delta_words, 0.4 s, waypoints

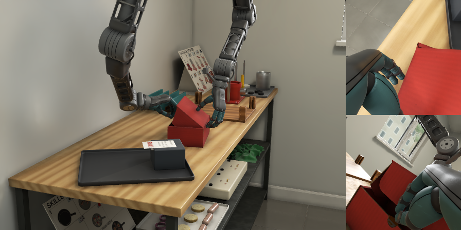R -1 485 1867, 54 79 30, 71 -62 33, 0, tips 15 40 124, 21 51 123, 4 50 122, -13 49 116. L 134 490 1847, -57 78 27, -42 -56 71, 81, tips 14 3 124, 21 -93 126, 4 -92 125, -13 -90 122. Base. Camera 589, 0 25 97, 100 -1 0

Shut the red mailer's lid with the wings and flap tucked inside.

R left 4 down 2 away 1 tipaway 0t500502500i500498500m500500500r499502501 L left 5 down 6 away 1 tipnear 2 cw 1 tipright 7 close 14t501497500i500499500m500499500r500498500 B500500500
